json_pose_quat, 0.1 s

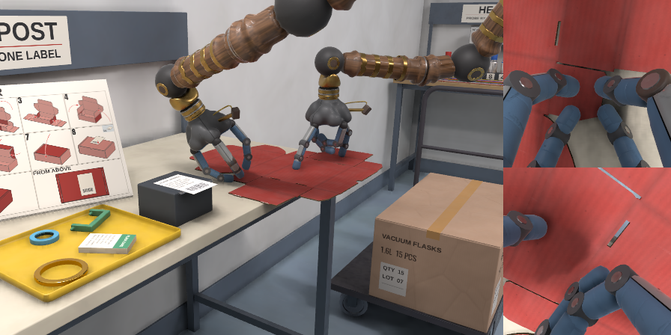R 617 -93 865, 0 -6 -100, 22 97 -6, 175, tips 0 -67 177, -25 0 112, -4 127 170, 17 0 147. L 726 208 881, -38 -41 -83, -76 65 3, 30, tips 0 25 179, 25 0 179, 0 -25 179, -27 4 180. Base. Camera -35 1197 1264, 56 -78 -29, -81 -59 0
{"right": {"position": [0.617, -0.093, 0.865], "rotation": [0.004, 0.112, 0.993, -0.031], "gripper": 0.175, "thumb": [0.000, -0.067, 0.177], "index": [-0.025, 0.000, 0.112], "middle": [-0.004, 0.127, 0.170], "ring": [0.017, 0.000, 0.147]}, "left": {"position": [0.726, 0.208, 0.881], "rotation": [0.272, 0.405, -0.866, 0.108], "gripper": 0.030, "thumb": [0.000, 0.025, 0.179], "index": [0.025, 0.000, 0.179], "middle": [0.000, -0.025, 0.179], "ring": [-0.027, 0.004, 0.180]}, "base": [0.000, 0.000, 0.000]}

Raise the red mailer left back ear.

{"right": {"position": [0.615, -0.094, 0.856], "rotation": [-0.002, 0.117, 0.992, -0.053], "gripper": 0.160, "thumb": [0.000, -0.066, 0.178], "index": [-0.026, 0.000, 0.113], "middle": [-0.005, 0.115, 0.176], "ring": [0.020, 0.000, 0.142]}, "left": {"position": [0.726, 0.202, 0.892], "rotation": [0.266, 0.401, -0.872, 0.090], "thumb": [0.000, 0.024, 0.179], "index": [0.024, 0.000, 0.179], "ring": [-0.026, -0.001, 0.180]}}
